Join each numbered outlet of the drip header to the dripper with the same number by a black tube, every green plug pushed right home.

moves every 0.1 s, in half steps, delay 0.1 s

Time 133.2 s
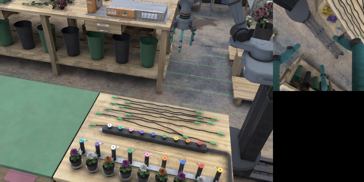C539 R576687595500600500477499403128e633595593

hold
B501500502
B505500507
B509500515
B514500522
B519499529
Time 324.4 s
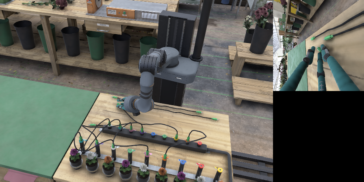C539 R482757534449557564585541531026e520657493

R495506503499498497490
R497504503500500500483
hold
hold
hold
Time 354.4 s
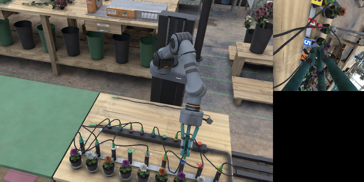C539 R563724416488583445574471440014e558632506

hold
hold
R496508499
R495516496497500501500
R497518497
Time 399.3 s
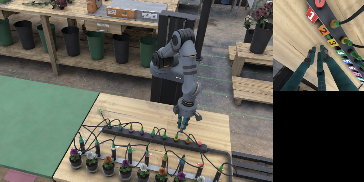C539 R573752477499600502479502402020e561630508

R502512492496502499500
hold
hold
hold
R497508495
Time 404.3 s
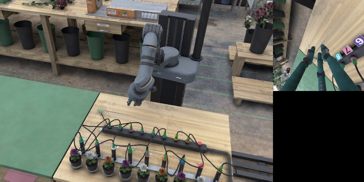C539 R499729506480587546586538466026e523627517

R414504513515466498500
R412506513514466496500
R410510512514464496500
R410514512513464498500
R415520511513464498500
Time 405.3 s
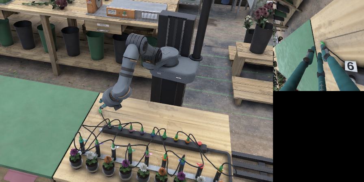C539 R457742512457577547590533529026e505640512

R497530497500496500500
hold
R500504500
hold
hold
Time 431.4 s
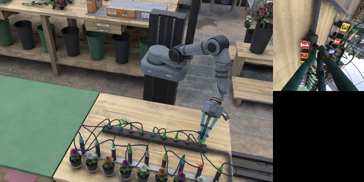C539 R593745454462564433567469432015e608643520

R496506499503500503500
R496498499501500503500
R498496499
hold
hold
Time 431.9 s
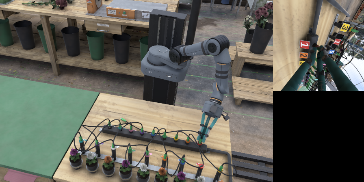C539 R593745454462564433568470433015e607643520

R498498499499500502511
R498500499
hold
R499502502
R505492510
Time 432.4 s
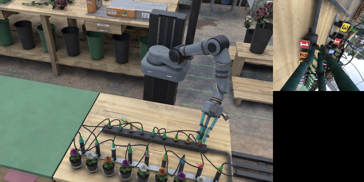C539 R592745454461563433568470433027e607643520

R509480524502498501500
R507466540509496505500
R495458549517492507500
R481460548522488509500e466444548
R466466542527484513500
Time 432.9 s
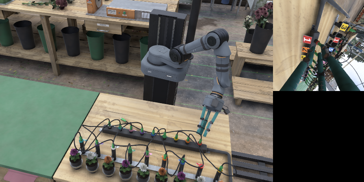C539 R593738461462566436571476434026e606635527

R458474535531482514500
R452480527531482514500
R449486524531484514500
R449486524531484514500
R449488522531482514500
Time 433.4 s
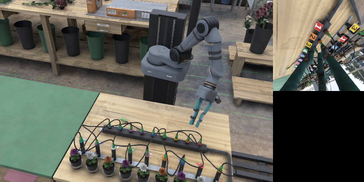C539 R583731471463578449582502444026e593624535

R447488521533482515500
R447490521533482515500
R450492520532482512500
R448494519531482514500
R446494519531482514500
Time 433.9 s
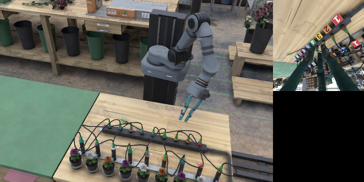C539 R569728476461585466589526462026e582619536

R446496519531482514500
R447496517531482514500
R446498519531482514500
R444502518531480514500
R443504516531480514500
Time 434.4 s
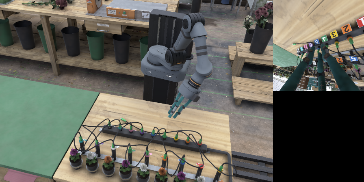C539 R554726481454587484589544487026e575619532

R443504516531482514500
R443506516531482514500
R443508516531482514500
R441510513529482513500
R441514513529482513500
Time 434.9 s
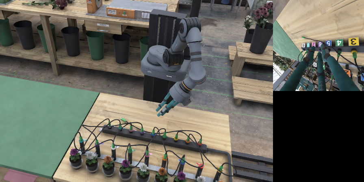C539 R539728486445584500582554518026e570622524

R439516515531482514500
R440518513529482513500
R438520512529482513500
R436524511529482513500
R436526511529482513500
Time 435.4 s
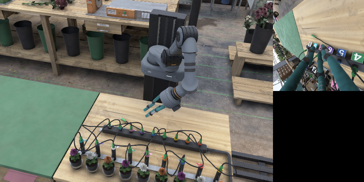C539 R522733489434574512570554546026e565628513

R436530511529482513500
R440540511527482513500
R444548512526484510500
R459550510520486508500
R472546508515490507500
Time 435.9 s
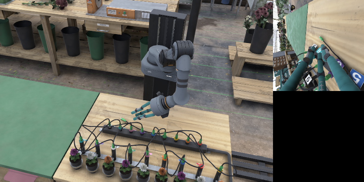C539 R505743493424562520555546570026e559641499

R486538506509494505500
R492526504506496502500
R497514503
R499504502
hold
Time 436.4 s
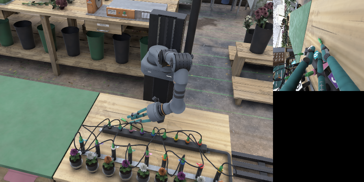C539 R501751494420557521549541577026e558651492

hold
R489502509500506500500
R476506518500514500500
R465512525500518500500
R462514528498520499500
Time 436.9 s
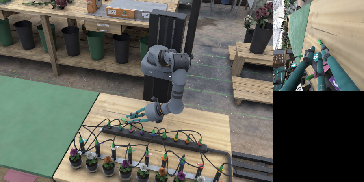C539 R498752496422557524553541574026e555652491

R469516524498514499500
R478520516500508500500
R486520510
R489518507
R494512505
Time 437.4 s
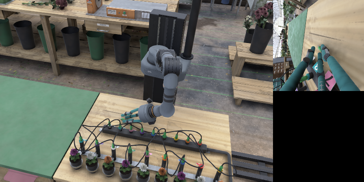C539 R491757502425557532561541568026e547657488

R497506503
R497506503501500498490
R497506503501500498490
R497506503501500498490
R496504501500500500480
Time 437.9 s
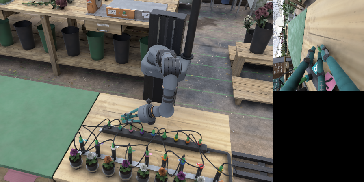C539 R491758502425557532561541568020e546657488

hold
hold
hold
hold
hold
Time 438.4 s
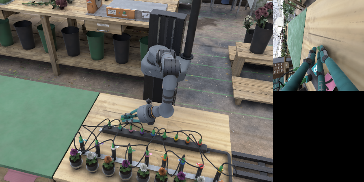C539 R490758502425557533561541568016e546657488

hold
R502486494498500493500
R507470490493500487500
R513450485488502479500
R521436479485502474500
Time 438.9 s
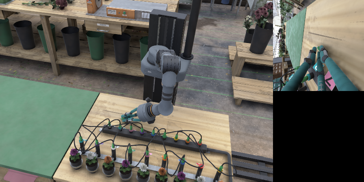C539 R491754501429563530563540567015e544647494

R527428473482506471500
R533426468480510471500
R537424463480514471500
R540426460479516473500
R541430456479516473500
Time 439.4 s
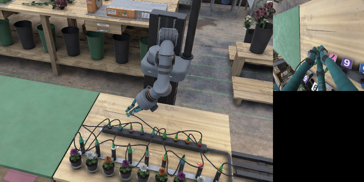C539 R499736493448582522576533556015e542627512

R543432455479516473500
R546432454477516472500
R551436451477516472500
R555442446477516472500
R561448439477516474500e503494516
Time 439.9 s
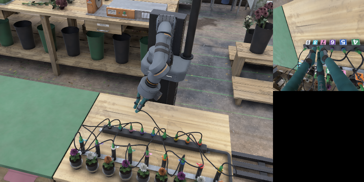C539 R510717481472596509590522538015e540619526

R566456435475516473500e507496511
R571462432474516475500
R573470426474516477500
R574480423476514478500
R579492422477512480500
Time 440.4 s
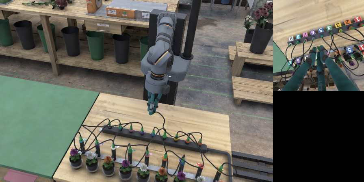C539 R528705464495599489598508520015e542618528

R579500422478512483500
R576508423479512485500
R576512423479510487500
R576516425478510489500
R578516426480510490500
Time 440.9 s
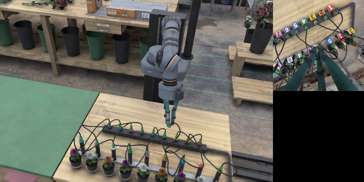C539 R548706443507595471599495509015e547621522

R576516425481510488500
R576516425481510488500
R576516425480510490500
R575518427480510490500
R569526433482510490500
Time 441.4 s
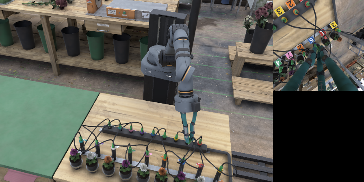C539 R568709423513588455599486501015e556627513

R557538444484508491500
R536546465489506495500
R517550484495506496500
R508544496
R503532499498502499500
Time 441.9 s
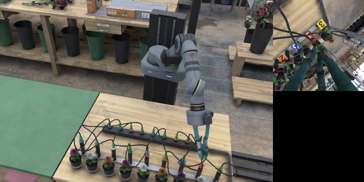C539 R580719411514582445598480495015e563634506

R500516500
hold
hold
hold
R503510499
R504516499501500498500
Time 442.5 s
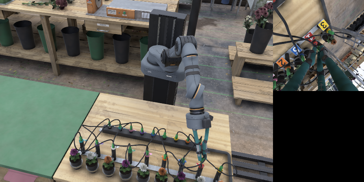C539 R581724411514582444598480494015e564636505

R504516499
R501514498
R500512500
R500512500
R499518502502500501500
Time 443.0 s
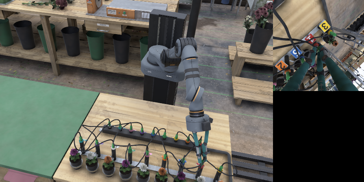C539 R581727411514582444598479494015e564637503

R499524504506500502500
R498532506508500502500
R498542508510500501500
R498550508512500502500
R497560510514500502500
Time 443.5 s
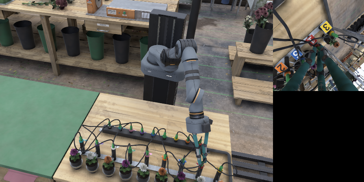C539 R581730411514582444598479494015e564639501

R497564510
R498560508514500502500
hold
R498556508
R498540506510502503500
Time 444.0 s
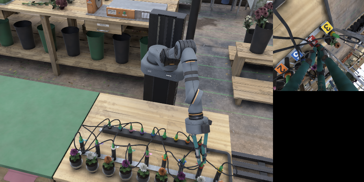C539 R581731411515582445598479495015e563640500

R499522502506502502500
R500506500502500501500
R501494498498500499500
R501490498
hold
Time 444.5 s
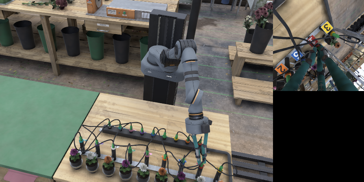C539 R581731411515582445598479494015e563639502

hold
R501494498496500499511
R501498498498500499500
R500500500
R501506504
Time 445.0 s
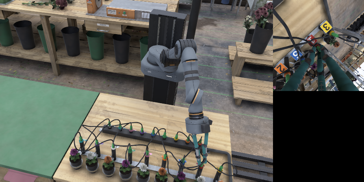C539 R581730411515582444598479494022e563639502

R499494510
R497478518
R493458529
R489444541
R491434550e501452559
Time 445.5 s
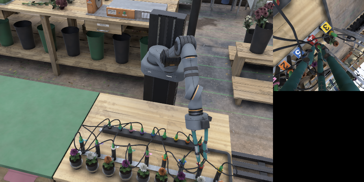C539 R580726414515582444597479494026e563634506

R495432557
R506434567
R511436573502500501540
R514438576502500501540
R516440576502500501540
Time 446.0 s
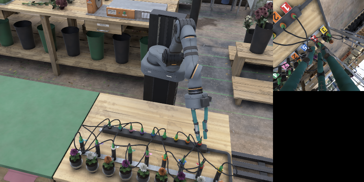C539 R581706432515581444597478494028e564619529

R515444572502500501539
R515450565
R512458554
R510466543
R507476531
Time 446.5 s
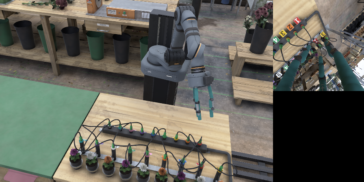C539 R584693448515581444597478495065e565614545

R504484522
R503494511
hold
hold
hold
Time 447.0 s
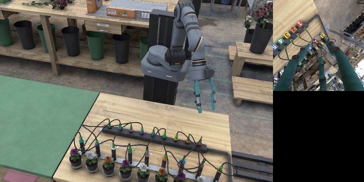C539 R586689454515582444597478495070e566613551

hold
R500498500
hold
R500500500
hold
hold
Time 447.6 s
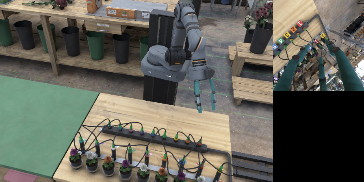C539 R586689454515582444598478495070e566613551

hold
hold
hold
hold
hold
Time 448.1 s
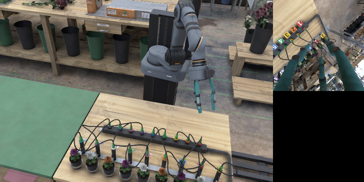C539 R586689454515582445597478495070e566613551

done
